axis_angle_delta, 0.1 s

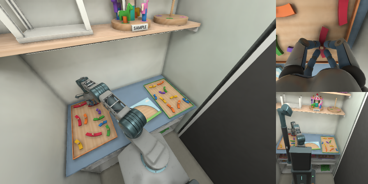R 706 278 42, 0 0 -100, 73 -68 0, 24, tips 0 -21 158, 21 0 157, 0 21 157, -21 0 157. Base. Camera 12 128 784, 61 -30 -73, -44 -90 0

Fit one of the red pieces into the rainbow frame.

position: 0.0 0.0 -0.6; rotation: 0.38 -0.92 0.05 0.1; gripper: 1.4; thumb: 0.0 0.5 0.0; index: -0.4 0.0 0.0; middle: 0.0 -0.4 0.0; ring: 0.4 0.0 0.0
base: 0.0 0.0 0.0
